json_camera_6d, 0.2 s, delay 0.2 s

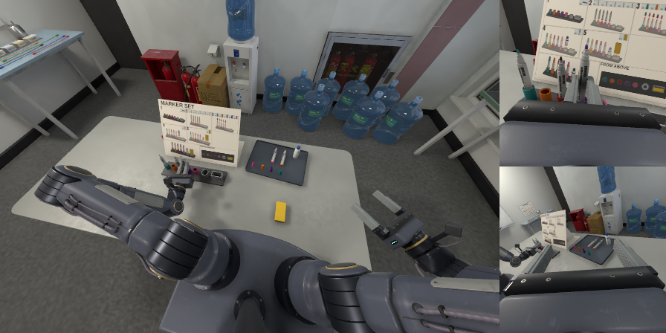R 354 104 498, -48 -66 58, 86 -23 45, 110. L -318 -8 813, -1 -80 60, 100 -1 0, 14. Base. Head 14 56. Camera 759, 0 -56 -83
{"right": {"position": [0.354, 0.104, 0.498], "rotation": [0.161, -0.716, -0.680, 0.861, -0.235, 0.451], "gripper": 0.110}, "left": {"position": [-0.318, -0.008, 0.813], "rotation": [-0.001, -0.599, -0.801, 1.000, -0.007, 0.005], "gripper": 0.014}, "base": [0.000, 0.000, 0.000], "head": [0.245, 0.977]}

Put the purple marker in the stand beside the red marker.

{"right": {"position": [0.353, 0.104, 0.498], "rotation": [0.161, -0.715, -0.680, 0.861, -0.235, 0.451], "gripper": 0.110}, "left": {"position": [-0.318, 0.004, 0.831], "rotation": [0.000, -0.599, -0.801, 1.000, -0.008, 0.005], "gripper": 0.000}, "base": [0.000, 0.000, 0.000], "head": [0.243, 0.977]}
